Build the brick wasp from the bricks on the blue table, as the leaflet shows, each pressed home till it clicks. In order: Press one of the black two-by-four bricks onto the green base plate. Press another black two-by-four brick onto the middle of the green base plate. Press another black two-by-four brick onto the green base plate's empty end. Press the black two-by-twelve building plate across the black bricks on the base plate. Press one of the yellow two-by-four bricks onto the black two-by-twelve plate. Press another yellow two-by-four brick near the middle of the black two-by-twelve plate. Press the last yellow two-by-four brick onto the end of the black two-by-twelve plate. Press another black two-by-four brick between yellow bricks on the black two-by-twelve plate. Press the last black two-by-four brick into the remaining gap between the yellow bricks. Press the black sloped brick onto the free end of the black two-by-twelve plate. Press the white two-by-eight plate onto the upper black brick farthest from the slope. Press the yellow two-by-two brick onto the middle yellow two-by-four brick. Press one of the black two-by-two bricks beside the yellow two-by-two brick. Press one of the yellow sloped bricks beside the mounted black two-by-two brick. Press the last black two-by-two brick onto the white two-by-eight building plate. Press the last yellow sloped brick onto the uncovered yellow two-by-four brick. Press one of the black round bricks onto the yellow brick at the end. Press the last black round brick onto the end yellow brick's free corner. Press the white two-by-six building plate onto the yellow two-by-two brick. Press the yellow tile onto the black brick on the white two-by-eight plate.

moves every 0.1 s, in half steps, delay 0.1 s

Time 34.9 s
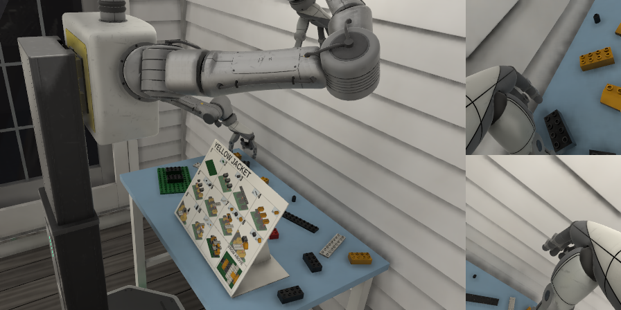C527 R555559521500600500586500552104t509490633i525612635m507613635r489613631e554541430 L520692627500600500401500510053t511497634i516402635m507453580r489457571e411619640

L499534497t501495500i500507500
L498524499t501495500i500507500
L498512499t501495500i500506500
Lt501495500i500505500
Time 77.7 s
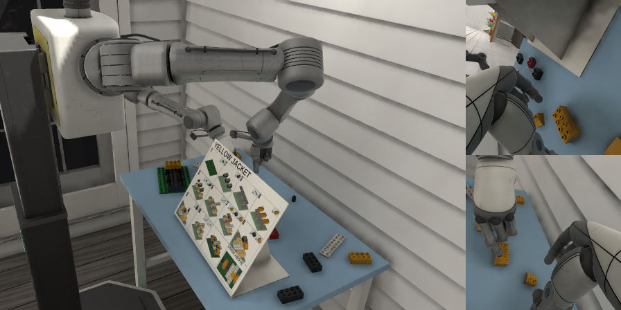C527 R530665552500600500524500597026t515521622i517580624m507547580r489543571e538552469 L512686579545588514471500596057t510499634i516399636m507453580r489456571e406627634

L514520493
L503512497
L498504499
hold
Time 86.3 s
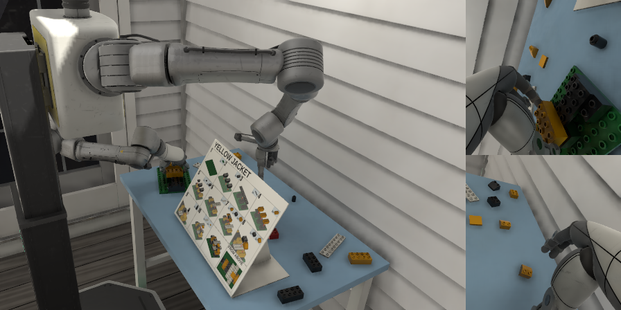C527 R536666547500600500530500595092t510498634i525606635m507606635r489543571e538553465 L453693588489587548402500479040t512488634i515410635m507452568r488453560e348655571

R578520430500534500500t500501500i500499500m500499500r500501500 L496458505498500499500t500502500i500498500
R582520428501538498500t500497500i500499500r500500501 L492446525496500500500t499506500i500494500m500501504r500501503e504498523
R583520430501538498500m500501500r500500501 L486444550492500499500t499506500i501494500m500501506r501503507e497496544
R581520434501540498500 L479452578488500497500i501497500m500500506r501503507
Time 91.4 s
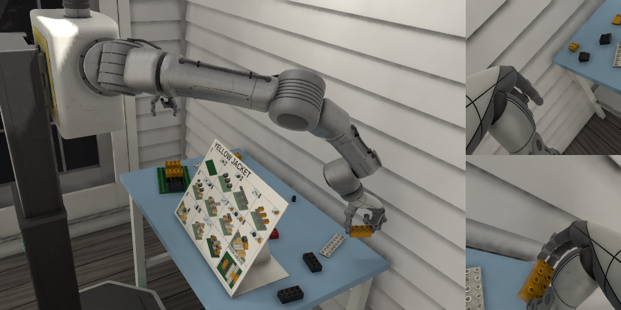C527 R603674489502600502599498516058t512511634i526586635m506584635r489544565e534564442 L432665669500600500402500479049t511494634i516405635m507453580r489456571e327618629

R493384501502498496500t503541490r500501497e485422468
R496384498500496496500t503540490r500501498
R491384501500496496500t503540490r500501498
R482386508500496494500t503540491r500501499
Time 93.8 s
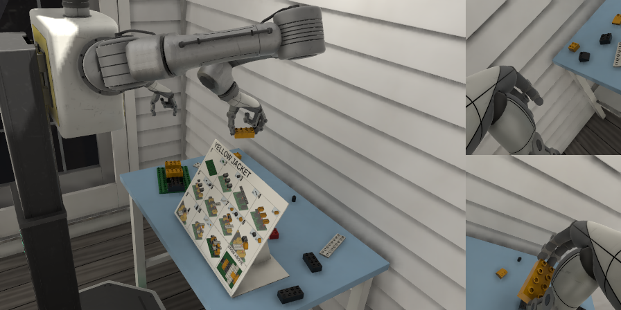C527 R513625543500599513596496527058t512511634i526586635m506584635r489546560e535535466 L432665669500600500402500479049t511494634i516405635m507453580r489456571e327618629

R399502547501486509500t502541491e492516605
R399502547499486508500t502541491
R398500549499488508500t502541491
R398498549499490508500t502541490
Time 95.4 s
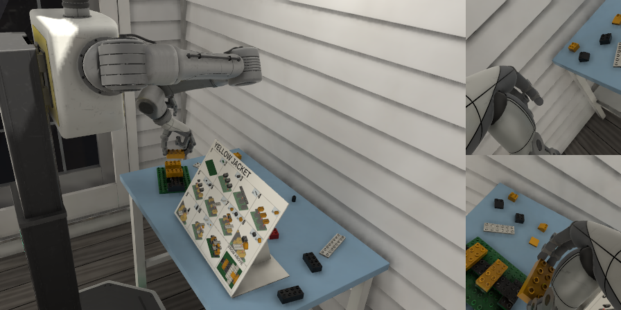C527 R457665573491599505593507535058t512511634i526586635m506584635r489546560e510573535 L432665669500600500402500479049t511494634i516405635m507453580r489456571e327619629

R493590508494518489500t501540491
R493578506495514491500t501540491e462580502
R497560501499510493500t501540491e479580483
R499544497500506496500t501540491e488566478
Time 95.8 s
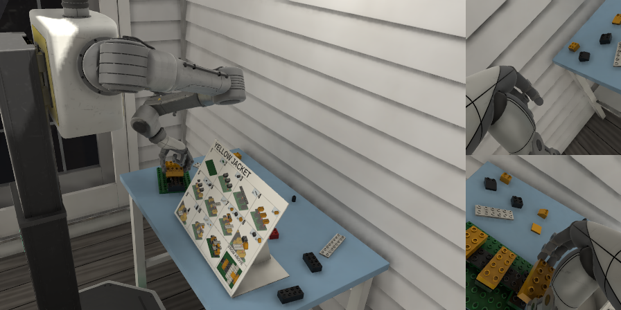C527 R456684574499600500597501524058t512511634i526586635m506584635r489546560e500589539 L432666669500600500402500479049t511494634i516405635m507453580r489456571e327619629

R499524497t501540491e494540482
R498512499500502500500t501540491e496518494
Rt501540491e498504499
Rt501540491
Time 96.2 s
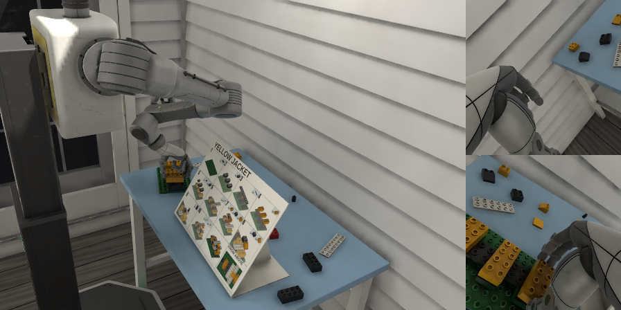C527 R456689574500600500598500521058t512511634i526586635m506584635r489546560e499599535 L432665669500600500402500479049t511494634i516405635m507453580r489456571e327619629

Rt501540491
Rt501540491
Rt501540491
Rt501540491
R500498496t501540491
R502498494t501540491
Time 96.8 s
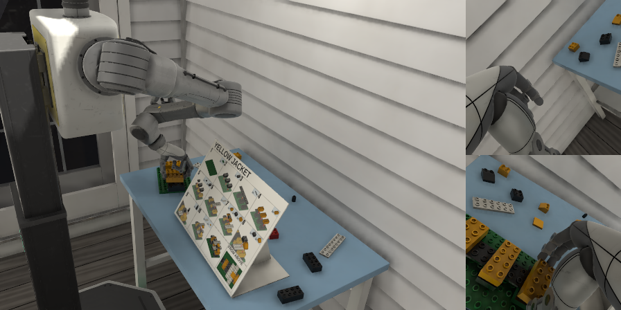C527 R456689574500600500598500521058t512511634i526586635m506584635r489546560e499599535 L432665669500600500402500479049t511494634i516405635m507453580r489456571e327619629

Rt501540491
Rt501540491
R499498497t501540491
Rt501540491
R501500498501494498500t501540491
R504504500499484497500t501540491
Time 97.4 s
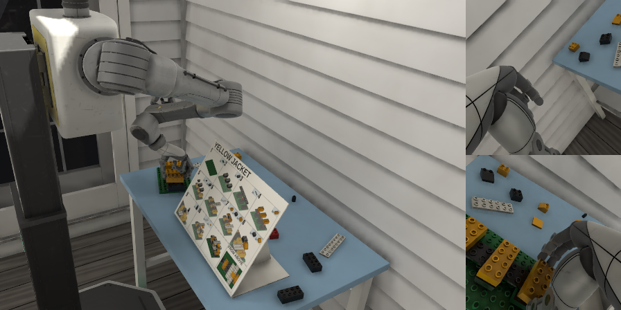C527 R456689574500600500598500521058t512511634i526586635m506584635r489546560e499599535 L432665669500600500402500479049t511494634i516405635m507453580r489456571e327619629

R504508500499482497500t501540491
R503510499t501540491
R499508497t500540491
R499506497t500540491
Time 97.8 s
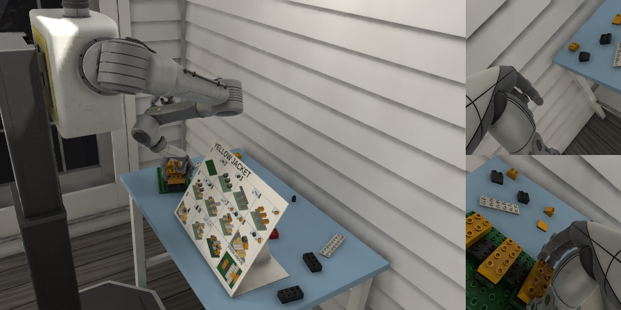C527 R457690574501600500595499530058t512511634i526586635m506584635r489546560e499597536 L432665669500600500402500479049t511494634i516405635m507453580r489456571e327619629

R499504497t500540491
R498502499t500540491
Rt500540491
R497502497t500540491
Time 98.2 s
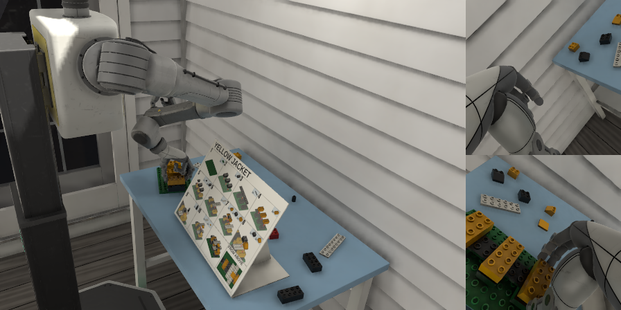C527 R457691574501600500595499530058t512511634i526586635m506584635r489546560e499598536 L432665669500600500402500479049t511494634i516405635m507453580r489456571e327619629

R497504497t500540491
R499508497t500540491
R501512498t500540491e498512495
R501518498t500541490m500480494e499524487
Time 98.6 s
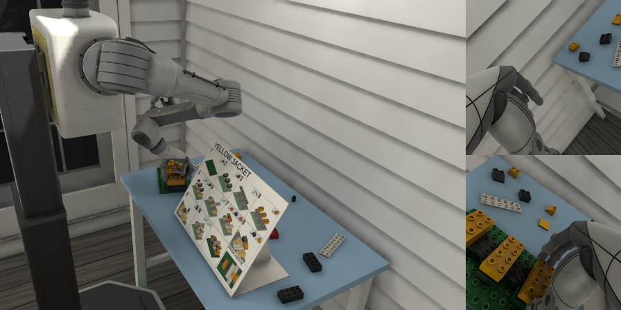C527 R457692574501600500595499530058t512511634i526586635m506584635r489546560e498598536 L432665669500600500402500479049t511494634i516405635m507453580r489456571e327619629

R501518498t500541490e499524487
R499516497t504541491
R499512497t504541491
R499506497t504541491m499481495
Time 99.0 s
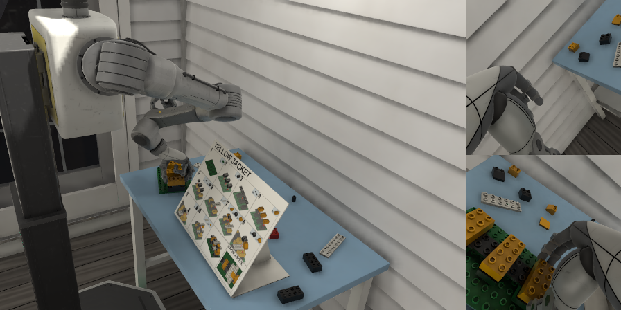C527 R457693574501600499595499530058t512511634i526586635m507584635r489546560e499601534 L432665669500600500402500479049t511494634i516405635m507453580r489456571e328619629

R499504497t504541491
Rt504541491
Rt504541491
Rt504541491
Rt504541491
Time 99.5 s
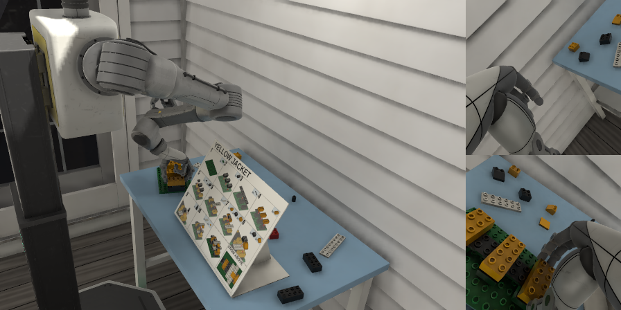C527 R457693574501600499595499530059t512511634i526586635m507584635r489546560e499601534 L432665669500600500402500479049t511494634i516405635m507453580r489456571e328619629

R499504497t501521498i499489499m500490498
R499500497t500501500i500499500m500499500
R499496497t500499500i500501500m500501500
R499496497
R499484497500500500500t500501500i500501500m500501500
R499464497t500500499i500501500
R507444499500504500500t499496500i500505500m500505500r500500501
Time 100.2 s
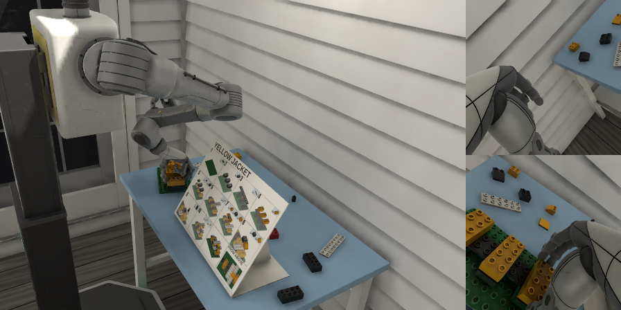C527 R457691574501600499595499530063t512508634i526588635m507586635r489546560e499600534 L432666669500600500402500479049t511494634i516405635m507453580r489456571e327619629

R519430501502510501500t499495500i500508500m500509500r500498505
R541430510502514501500t499494500i500510500m500511500r500497507e535458488
R569438517502518501500t499494500i500510500m500511500r500497507e544458477
R590456522502520501500t499496500i500506500r500499506e547462470
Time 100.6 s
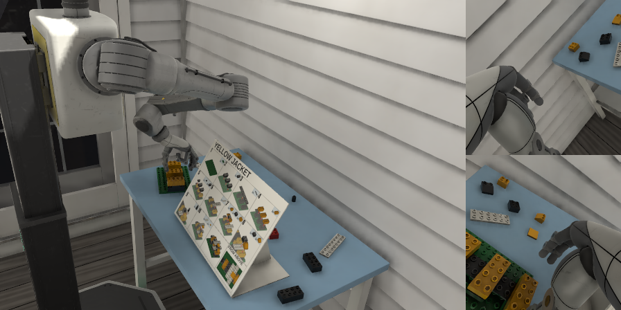C527 R461679576501600500597499525076t511504633i526596635m507595635r489544565e504592534 L432665669500600500402500479049t511494634i516405635m507453580r489456571e327618629

R600474524503522499500e542472467
R604488525503524499500
R606494526504526500500r500500501
R608498521504526500500
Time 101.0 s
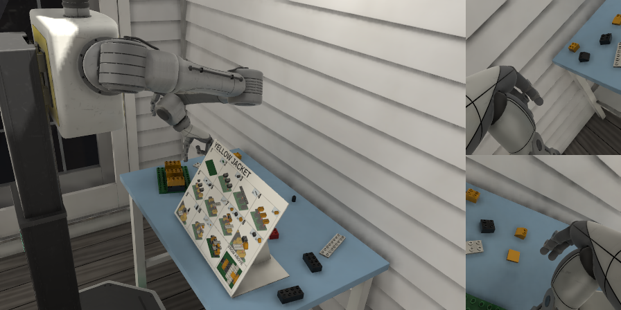C527 R481672581501600501600499509086t510500633i526602635m507602635r489543570e513586527 L432665669500600500402500479049t511494634i516405635m507453580r489456571e327618629

R608498512504528500500t500501500
R606498494504528500500
R604498473504530500500
R594498450505530498500e534502443
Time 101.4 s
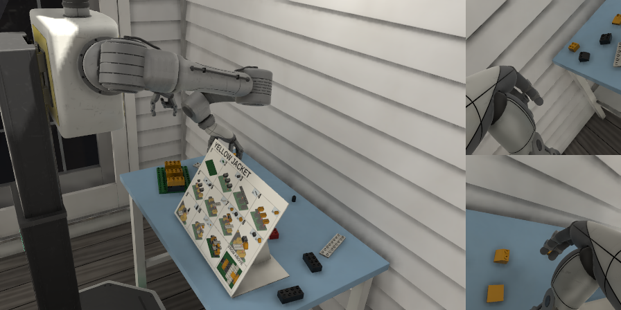C527 R503672584501600503599500490086t510500633i526602635m507602635r489543571e519583520 L432666669500600500402500479049t511494634i516405635m507453580r489456571e327618629

R582498428505530498500
R568500413503530497500
R560498406503532499500
R553500403503532499500
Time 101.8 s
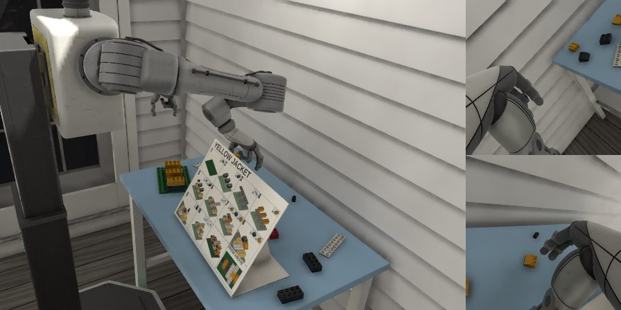C527 R521672571503600506595500468085t510500633i526602635m507602635r489543571e527583507 L432665669500600500402500479049t511494634i516405635m507453580r489456571e327618629

R550500399503532499500
R550500399503532497500
R550498399503532497500
R550498399503532499500
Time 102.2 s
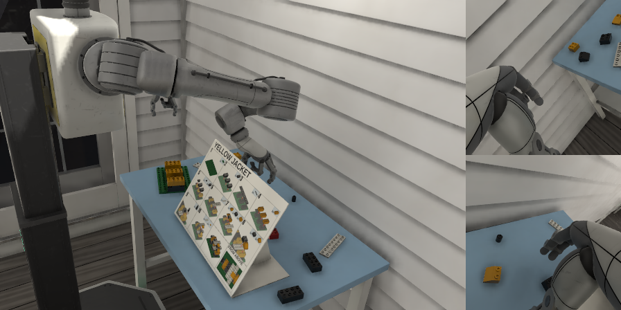C527 R532672551505600508585500448085t510500633i526602635m507602635r489543571e533581490 L432665669500600500402500479049t511494634i516405635m507453580r489456571e327618629

R552498400501532498500e512498418
R552500400501530498500
R551500402501530498500
R549498401502530496500
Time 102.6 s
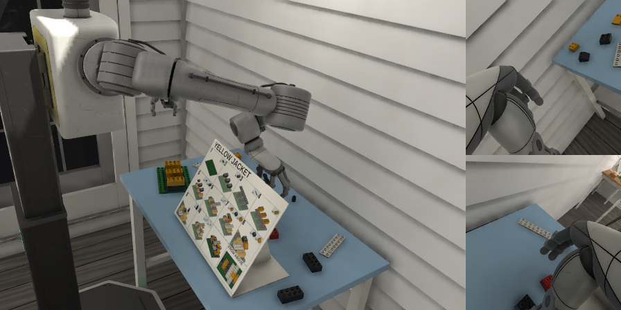C527 R543672531508599508571500430085t510500633i526602635m507602635r489543571e536580473 L432666669500600500402500479049t511494634i516405635m507453580r489456571e327619629

R549498401502528496500
R550500399502528496500
R552500400503528499500
R552500400503526499500
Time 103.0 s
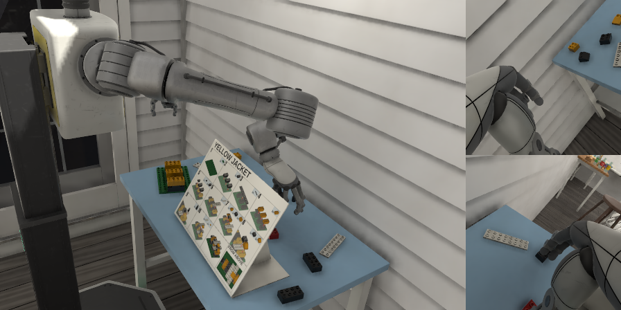C527 R553672511512599508555500417085t510500633i526602635m507602635r489543571e536577457 L432665669500600500402500479049t511494634i516405635m507453580r489456571e327619629

R551504402501524498500
R548514405500522496500
R544528414501520498500
R535542430501518498500
